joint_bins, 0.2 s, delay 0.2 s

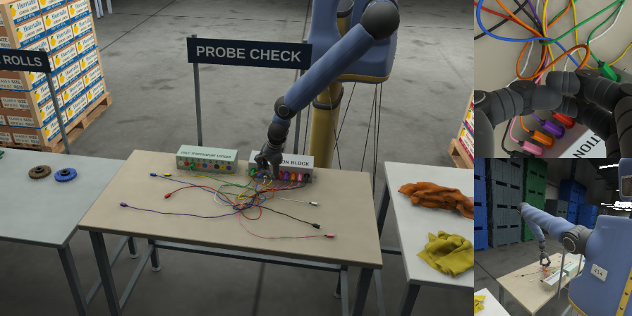R joints -20 107 -110 100 27 18 -56, -246 -833 119, -21 18 -96, -76 59 28, 0, tips 0 -3 152, 15 2 155, -15 9 165. Torso joints 908. Base. Camera 159 -2228 1123, -30 79 -54, 93 36 0

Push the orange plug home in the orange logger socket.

121 118 122 118 130 126 110 0 128 128 128 128 128 128 128 128 128 128 128 128 128
